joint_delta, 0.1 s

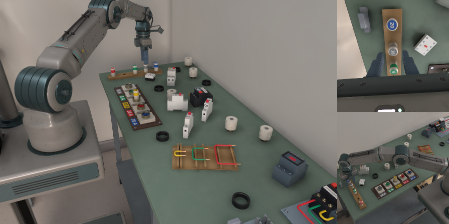R joints -52 66 -1 42 1 72 51, 494 560 878, 0 1 -100, 1 -100 -1, 38. Torso joints 501. Base. Camera 136 -729 1378, 30 80 -52, 94 -35 0

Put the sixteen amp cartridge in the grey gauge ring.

R502515500507500479498500
